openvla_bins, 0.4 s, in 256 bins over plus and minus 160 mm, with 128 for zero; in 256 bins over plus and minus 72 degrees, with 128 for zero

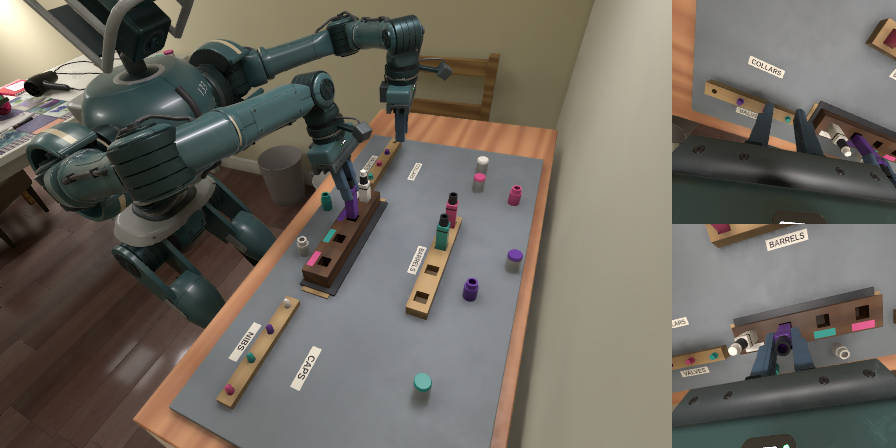R 28 -68 781, 33 77 55, -44 64 -63, 20. L 149 -209 878, 11 73 68, -27 68 -68, 28. Base. Camera 604, -11 -73 -67

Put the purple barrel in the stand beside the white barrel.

130 139 138 128 128 128 23 128 128 128 128 128 128 65 128 128 128
